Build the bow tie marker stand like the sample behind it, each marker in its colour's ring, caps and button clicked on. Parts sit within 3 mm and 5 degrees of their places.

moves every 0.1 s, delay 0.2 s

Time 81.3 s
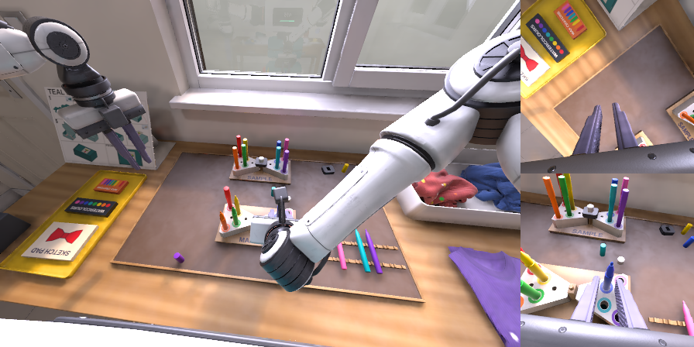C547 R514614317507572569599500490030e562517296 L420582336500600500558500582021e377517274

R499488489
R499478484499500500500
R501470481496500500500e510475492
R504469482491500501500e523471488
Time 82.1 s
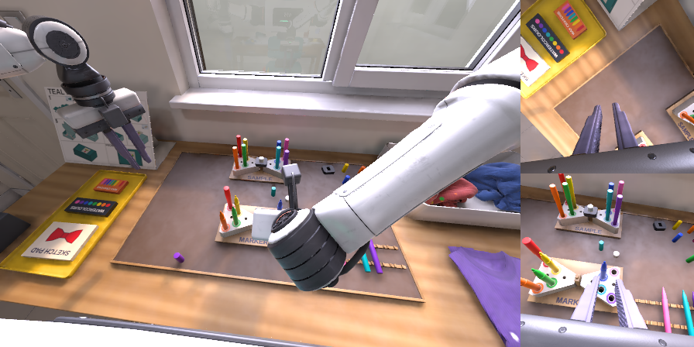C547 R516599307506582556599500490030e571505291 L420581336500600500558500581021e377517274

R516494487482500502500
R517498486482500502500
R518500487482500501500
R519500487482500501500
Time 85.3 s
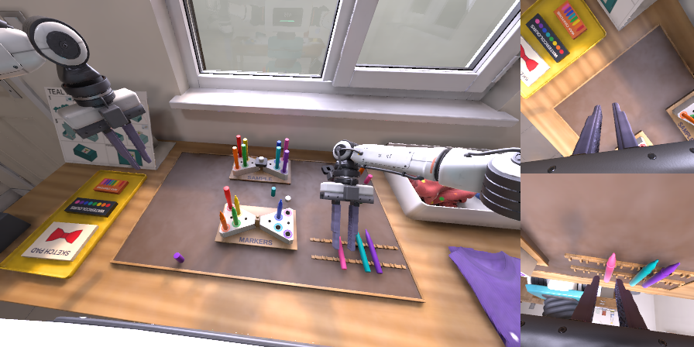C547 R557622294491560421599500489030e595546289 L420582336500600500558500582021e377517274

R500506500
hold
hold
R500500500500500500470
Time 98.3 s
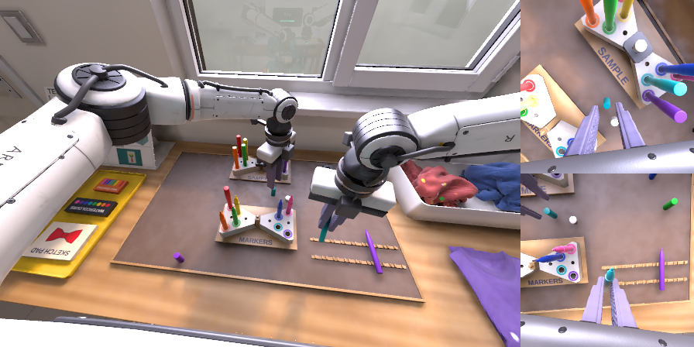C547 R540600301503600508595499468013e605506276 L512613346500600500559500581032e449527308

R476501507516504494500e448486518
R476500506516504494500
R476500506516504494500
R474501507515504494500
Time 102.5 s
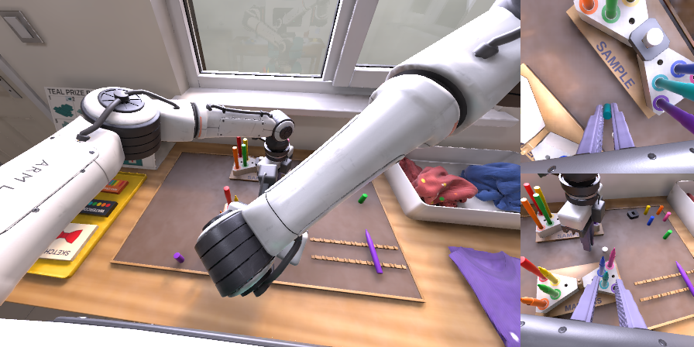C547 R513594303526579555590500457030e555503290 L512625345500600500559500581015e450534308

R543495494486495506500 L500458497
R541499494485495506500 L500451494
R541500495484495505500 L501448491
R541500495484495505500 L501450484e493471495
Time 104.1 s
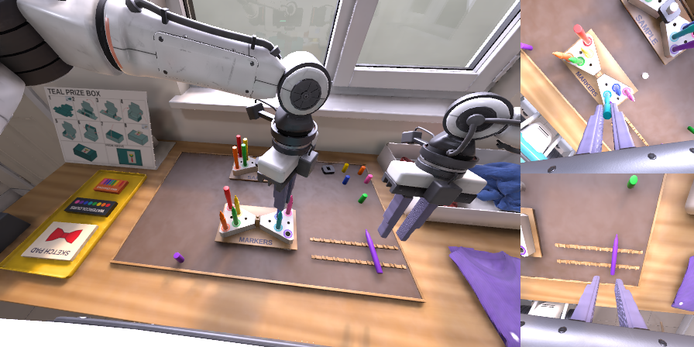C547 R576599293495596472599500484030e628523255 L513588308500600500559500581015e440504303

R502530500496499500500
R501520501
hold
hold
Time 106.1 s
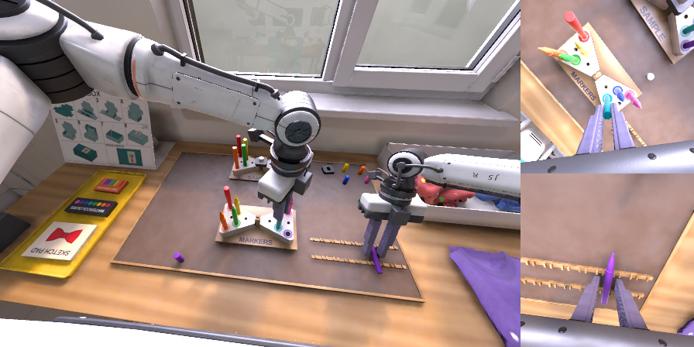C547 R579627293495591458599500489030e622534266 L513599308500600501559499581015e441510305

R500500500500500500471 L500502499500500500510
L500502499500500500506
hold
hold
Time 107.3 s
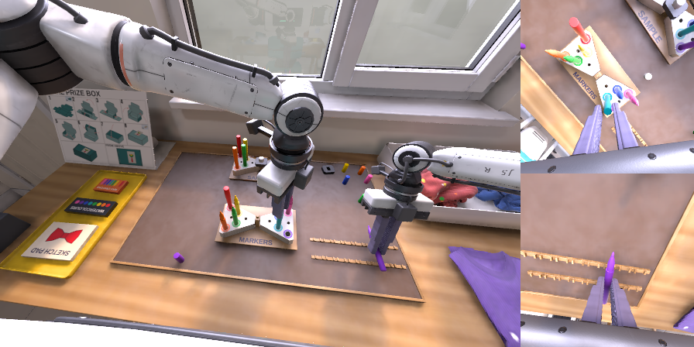C547 R579621293496592460600500492013e623532265 L512593308500600501559499581021e440507304

R495478503512487500500 L456487488498504498500e451494489
R494480504513487501500 L452494486497505498500e447499486
R493481506513487502500 L451497486497505498500e446504483
R490483508512487503500 L450499486497505498500e446509480
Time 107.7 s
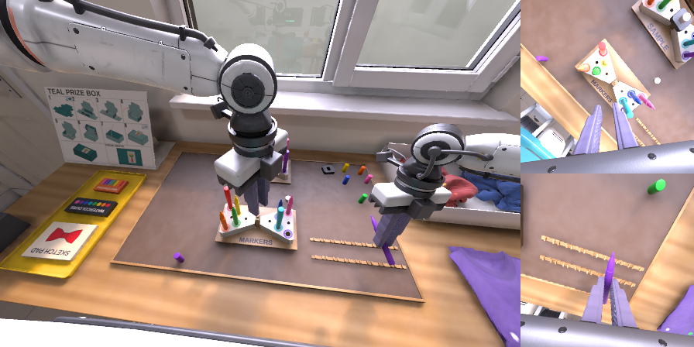C547 R577610294503597477600500510013e627527259 L497585304503600499563499578021e423503300

R488485509512488503500 L450500486497505499500e448512477
R487488510512488503500 L451502486498505499500e450515473
R486490511512487504500 L451505486498505499500e451518468
R485493512511487505500 L452511487497505498500e455522465
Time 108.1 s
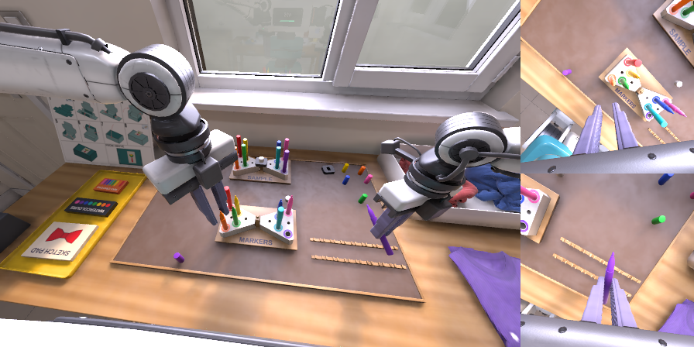C547 R573603298501600497596500529013e629525253 L475584297507600495569499573021e399507291

R484495513511487506500 L455518488497505499500
R484498513512487506500 L460527489497505499500
R484499512511487507500 L467534491497505499500
R483500512511488507500 L477540493497504499500
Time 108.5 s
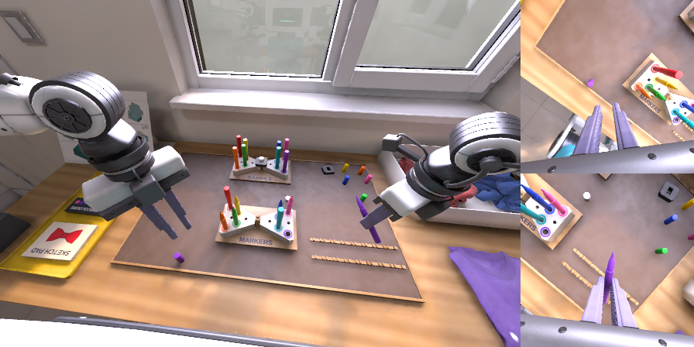C547 R566600303493599513588500547013e631525250 L455590292510599491574499567021e379516276

R482500512511488508500 L486542496498503499500
R482500510510487508500 L493535499499502500500
R481500509510487509500 L497525500
R481500507509487509500 L499513500
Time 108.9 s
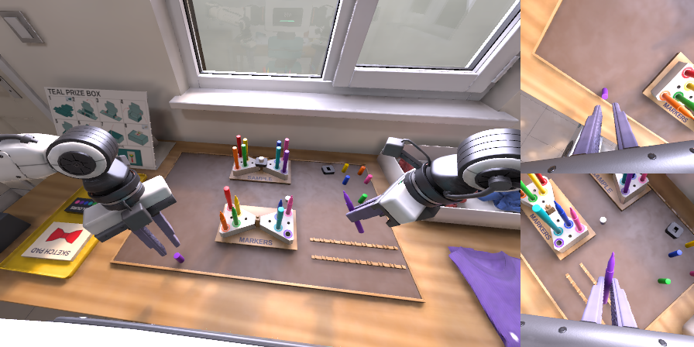C547 R559600308478594527578500563013e633528246 L446608289511598486578500563021e371527267

R480500505509487510500 L500504500501500500500
R479500504508487510500
R479501502508487510500
R479500501507487511500e502503494
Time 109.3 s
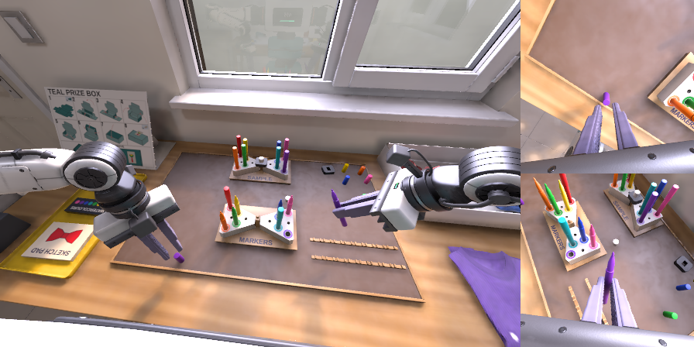C547 R550600311460585533563500577013e634532242 L446613289511598486578500563021e371530268

R480500498507487512500 Le500496500
R480500497506487511500
R480501495506487511500
R479500494505487512500
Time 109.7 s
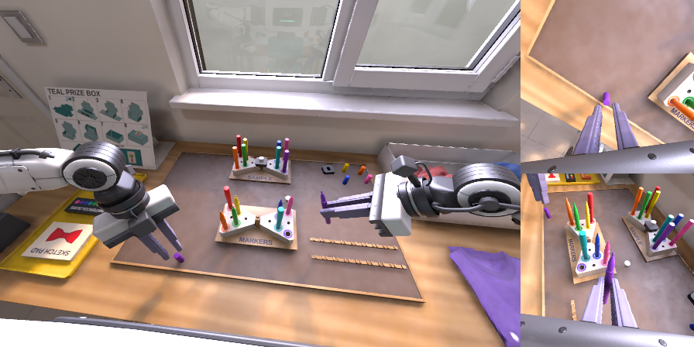C547 R541600311440574532547500588013e635534239 L445612289511599487578500563021e371529268

R480500493505487512500
R481500493504487512500
R480500492504487513500
R477501491503487513500
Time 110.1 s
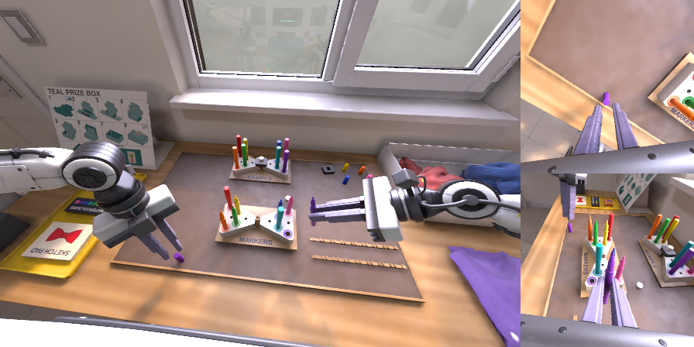C547 R532600308423560523529500596013e635538241 L446612289511599487578500563021e371528268

R475502491503489511500
R478506491502493507500
R483509493501497504500
R491507496
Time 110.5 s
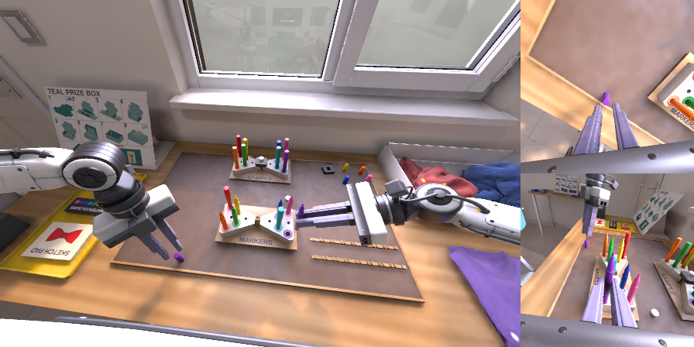C547 R521601304411544510512500599013e632547247 L446612289511598487578500563021e371528268

hold
hold
hold
R500503500 L500506500500500500511
R499507500 L500513499
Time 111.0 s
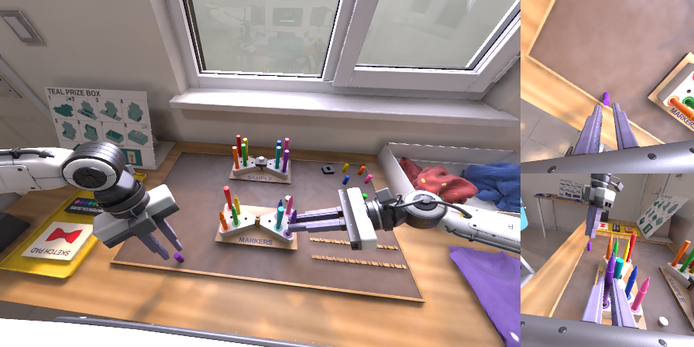C547 R519603303410542510511500599013e631549248 L446612289511598487578500563021e371528268

R499508500 L500517499
R500508500 L500516500
R500509500 L500516500
R500513500 L500516500
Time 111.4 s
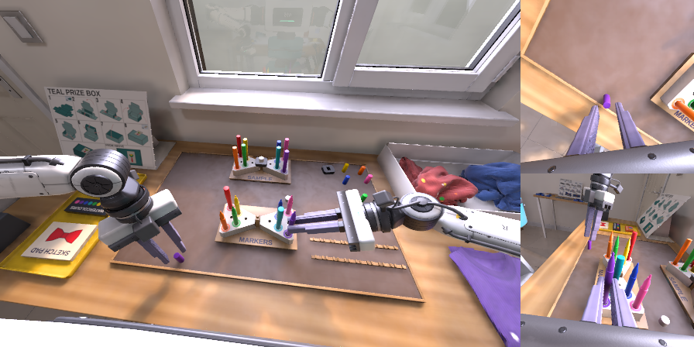C547 R519606303410542510511500599013e631551248 L446618289511598487578500563032e372530269

R501515499 L500513500
R501513499 L500509500
R501511499 L500505500
R501507499499499499500
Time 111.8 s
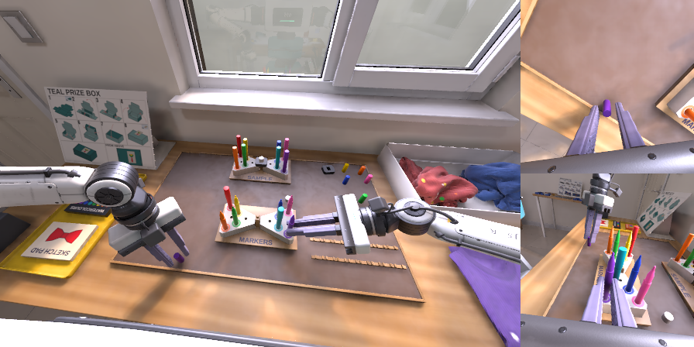C547 R518610303410542510511500599013e630553249 L446623289511598486578500563032e373532270

R501504499
hold
hold
R501501499500500499540 L500500500500500500475
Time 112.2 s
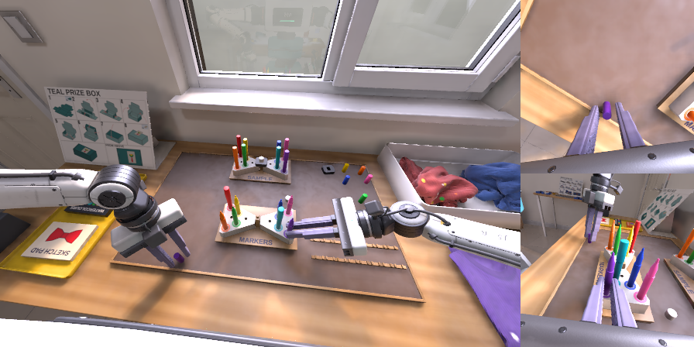C547 R518613303410542509510500599013e629554249 L446625289511598487578500563032e373532271

R501501499500500499540
R501501499500500499540
R501501499500500500540
R501501499500500500540
R500500501500500500526
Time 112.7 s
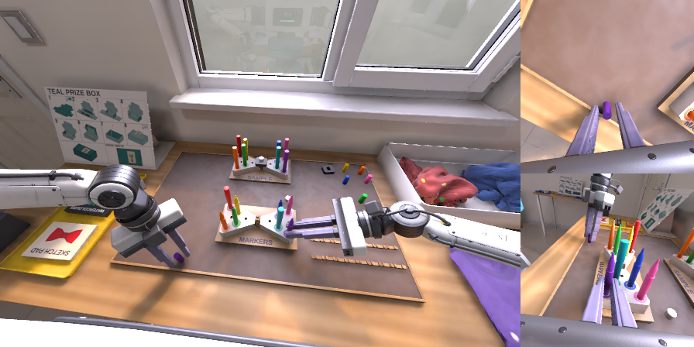C547 R518613303410543510511500599014e629554249 L446625289511598487578500563023e373532271

hold
R500500500
hold
hold
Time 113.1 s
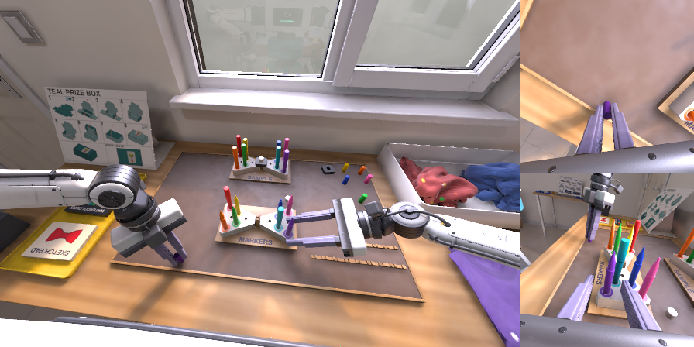C547 R519613303410542510511500599053e629554249 L446625289511598487578500563015e373532271

R505497499 L500494500
R515493498e506490491 L500483500
R523483503500500499500 L502470500
R525472510499501499500 L505460500
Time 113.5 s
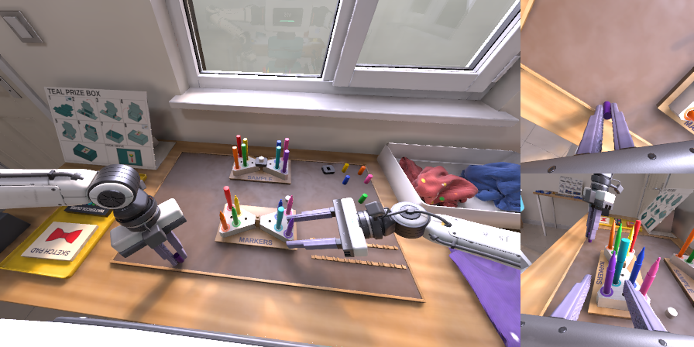C547 R519613303410542510511500599062e630554248 L446624289511598487578500563015e373532270

R524471519499505497500 L510454502e504482503
R523479528499511494500 L516452503e509477510
R522489532498515492500 L524454504
R519496531498516491500 L532459506
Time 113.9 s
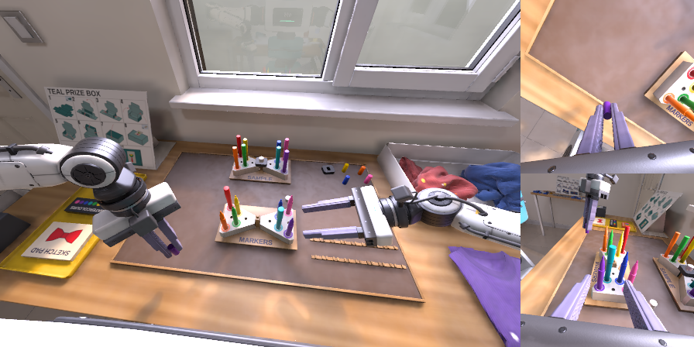C547 R530603307412545513514500599062e633547243 L448608289511599487578499563015e372527269

R518499530497517491500 L539467508
R517499531496517492500 L546475509
R517500531496517492500 L550483509e542477533
R517500530496517492500 L551490510e545482531
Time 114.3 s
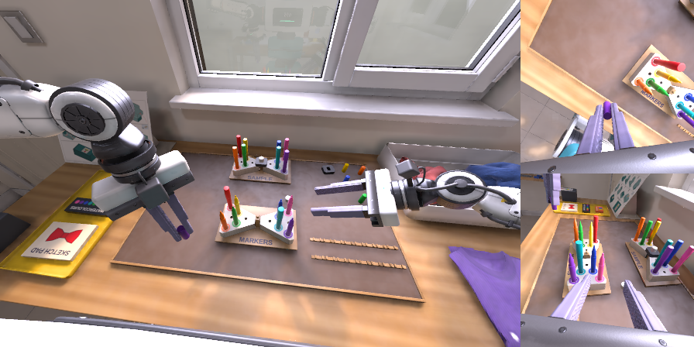C547 R538600321423556530537500593062e634540243 L461590292510599487578500563015e382516280

R517500530495517492500 L552495510e547487528
R518500530494517492500 L553499510e547492525
R518500531494517493500e490482521 L553501511499499499500e549496522
R518500531494517493500 L553501511e549498518
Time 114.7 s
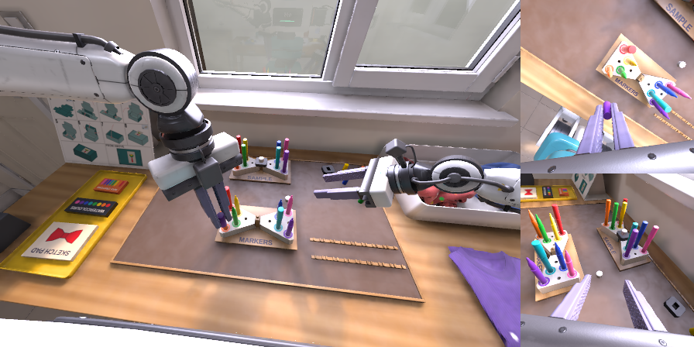C547 R546600334440567543558500581062e632534249 L483584296510599486578501563015e402508294

R518500530493517494500 L551502511
R518499530492517494500 L549503510501500499500
R517499530492517494500 L542505509
R517500530493517495500 L529508506
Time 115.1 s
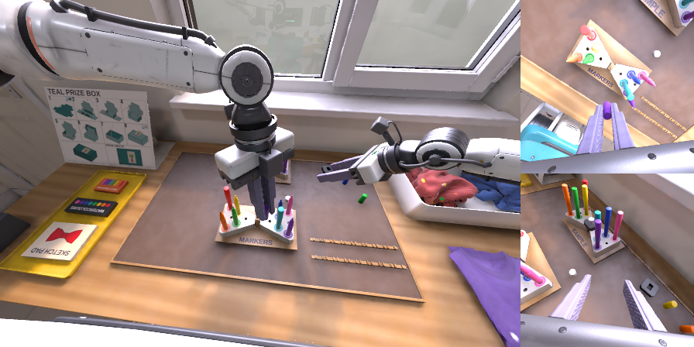C547 R553600347459577549577500564062e627527258 L506585300510598485578501563015e425507302

R517502530492517496500 L516508504e514503502
R517503530492516496500 L506505503e505500500
R516507528492516496500
R516512527491517497500
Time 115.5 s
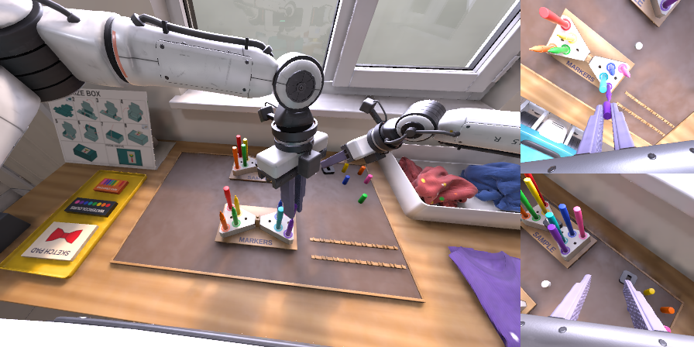C547 R561600360477585547590501543062e619524269 L519587303511598486578501563015e438510305

R514519525491516497500
R512529521492515498500
R509533514495511499500
R505531507498506499500
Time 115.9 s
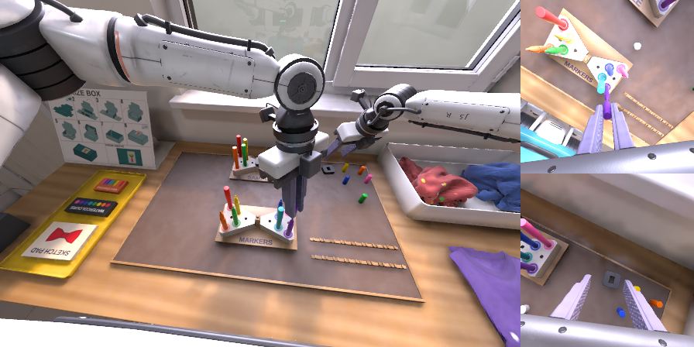C547 R568605372492592538598501519062e606525281 L520588303511598486578500563015e438509305

R502521502 L500500499
R501509500
R500502500500500500500
hold
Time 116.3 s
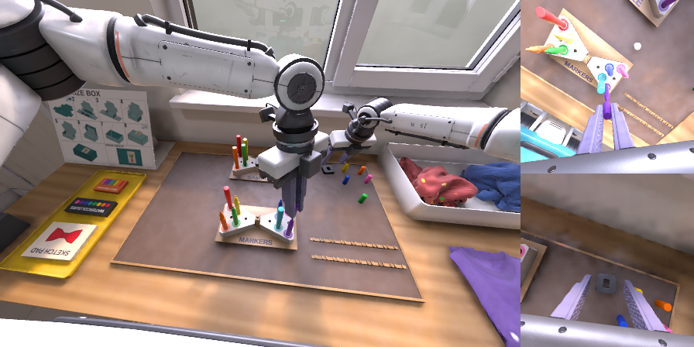C547 R570618376497594534600500509062e599532287 L520588303511598486578500563015e438509305

hold
R500506500501501500500e498499502 L501506500
R499513499 L502512499
R499516499 L501515499
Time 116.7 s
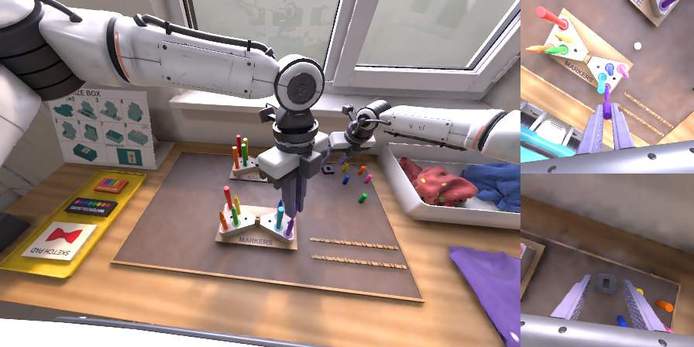C547 R570618376497594534600500508062e599532287 L520588303511598486578500563015e438509305

R500516500 L500515500
R500513500 L500516500
R500510500 L500516500
L500512500
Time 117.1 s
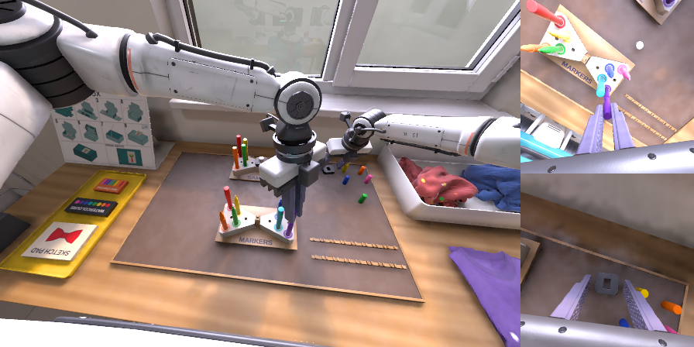C547 R570625376497594534600500508062e598534288 L520594303511598486578500563015e439512306

L500508500
L500504500
R500500500
hold
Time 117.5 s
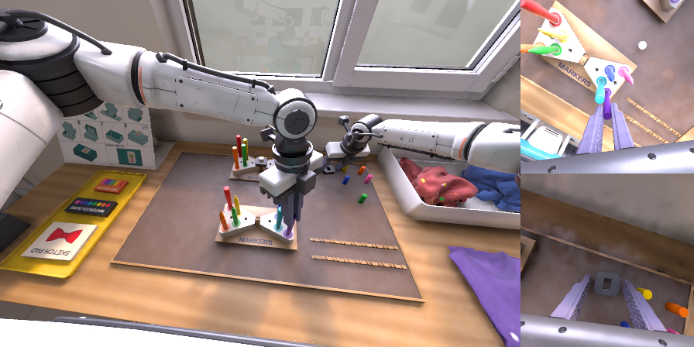C547 R570627376497594535600500508062e598536288 L520599303511598486578500563015e439515306

hold
R500500500500500500472 L500501500500500500510
L500501500500500500506
hold
hold
